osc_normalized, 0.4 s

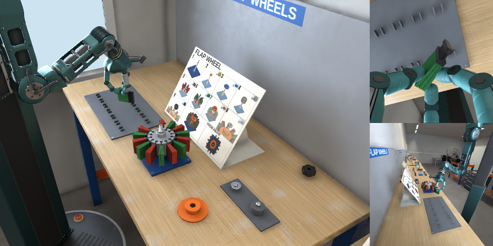R 192 300 150, -1 4 -100, 3 -100 -4, 16, tips 0 -19 153, 12 7 150, -13 8 150. Base. Camera 833 -650 765, -31 77 -56, 93 37 0

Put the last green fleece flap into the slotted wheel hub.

[0.585, -0.320, 0.005, 0.014, -0.004, -0.631, 0.99, 0.000, 0.007, -0.006, 0.006, -0.006, 0.001, -0.007, -0.006, -0.005, 0.000, 0.000, 0.000]
